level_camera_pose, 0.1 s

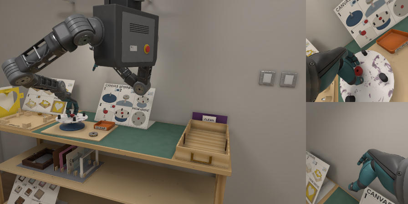R -422 144 1644, -46 85 25, 6 -25 97, 48, tips 15 3 124, 15 90 125, 6 44 74, -10 40 66. L -514 434 1379, -1 100 0, -32 0 -95, 44, tips 15 -17 125, 24 -76 125, 6 -76 125, -10 -40 66. Base. Camera 533, 1 23 97, 100 -5 0
R395536661454585525506475597048t500500500i500500500m500500500r500500500 L372608595499600500468500405044t500500500i500500500m500500500r500500500 B500500500

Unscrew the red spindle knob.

Rt500500501i501500500 L371608595499600500440500420044i500499500m500499500
